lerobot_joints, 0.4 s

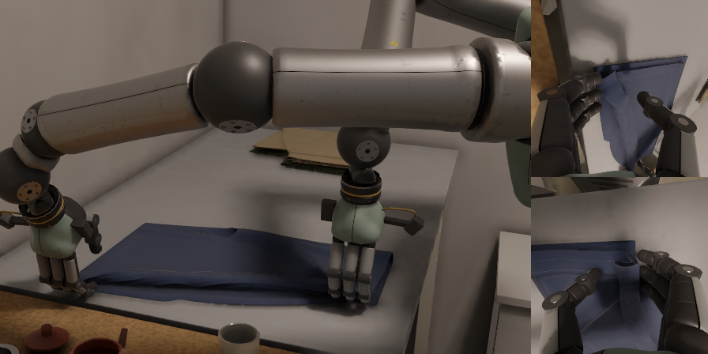R joints 111 -21 -112 101 -63 15 110, 328 131 810, 2 -10 -99, -18 98 -10, 49, tips 0 -34 145, 23 32 147, 0 32 146, -23 32 147. L joints 94 35 -126 43 -43 58 -140, 705 325 820, 10 -57 -81, 15 -80 58, 48, tips 0 33 145, 23 -32 147, 0 -32 147, -23 -32 147. Torso joints 642. Base. Camera -21 1071 1311, 45 -83 -32, -87 -49 3
{"right_j1.pos": 111.0, "right_j2.pos": -20.7, "right_j3.pos": -112.1, "right_j4.pos": 101.5, "right_j5.pos": -63.1, "right_j6.pos": 15.2, "right_j7.pos": 110.1, "right_grip.pos": 39, "right_thumb_x.pos": 0.0, "right_thumb_y.pos": -34.0, "right_thumb_z.pos": 145.0, "right_index_x.pos": 23.0, "right_index_y.pos": 32.1, "right_index_z.pos": 146.5, "right_middle_x.pos": 0.0, "right_middle_y.pos": 32.3, "right_middle_z.pos": 146.3, "right_ring_x.pos": -23.0, "right_ring_y.pos": 32.0, "right_ring_z.pos": 146.9, "left_j1.pos": 93.9, "left_j2.pos": 35.0, "left_j3.pos": -126.5, "left_j4.pos": 43.1, "left_j5.pos": -42.7, "left_j6.pos": 57.6, "left_j7.pos": -139.7, "left_grip.pos": 38, "left_thumb_x.pos": 0.0, "left_thumb_y.pos": 33.4, "left_thumb_z.pos": 144.9, "left_index_x.pos": 23.0, "left_index_y.pos": -31.7, "left_index_z.pos": 146.7, "left_middle_x.pos": 0.0, "left_middle_y.pos": -31.9, "left_middle_z.pos": 146.7, "left_ring_x.pos": -23.0, "left_ring_y.pos": -32.1, "left_ring_z.pos": 146.9, "t1.pos": 641.6, "forward.pos": 0.0, "left.pos": 0.0, "turn_left.pos": 0.0}

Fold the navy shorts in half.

{"right_j1.pos": 111.0, "right_j2.pos": -21.0, "right_j3.pos": -112.0, "right_j4.pos": 101.1, "right_j5.pos": -63.1, "right_j6.pos": 15.4, "right_j7.pos": 110.0, "right_grip.pos": 38, "right_thumb_x.pos": 0.0, "right_thumb_y.pos": -34.0, "right_thumb_z.pos": 144.9, "right_index_x.pos": 23.0, "right_index_y.pos": 31.6, "right_index_z.pos": 146.4, "right_middle_x.pos": 0.0, "right_middle_y.pos": 32.1, "right_middle_z.pos": 146.4, "right_ring_x.pos": -23.0, "right_ring_y.pos": 31.8, "right_ring_z.pos": 146.7, "left_j1.pos": 94.6, "left_j2.pos": 35.3, "left_j3.pos": -127.0, "left_j4.pos": 43.1, "left_j5.pos": -42.9, "left_j6.pos": 58.2, "left_j7.pos": -139.9, "left_grip.pos": 38, "left_thumb_x.pos": 0.0, "left_thumb_y.pos": 33.6, "left_thumb_z.pos": 144.9, "left_index_x.pos": 23.0, "left_index_y.pos": -31.9, "left_index_z.pos": 146.9, "left_middle_x.pos": 0.0, "left_middle_y.pos": -32.2, "left_middle_z.pos": 146.9, "left_ring_x.pos": -23.0, "left_ring_y.pos": -31.8, "left_ring_z.pos": 146.9, "t1.pos": 641.6, "forward.pos": 0.0, "left.pos": 0.1, "turn_left.pos": 0.0}
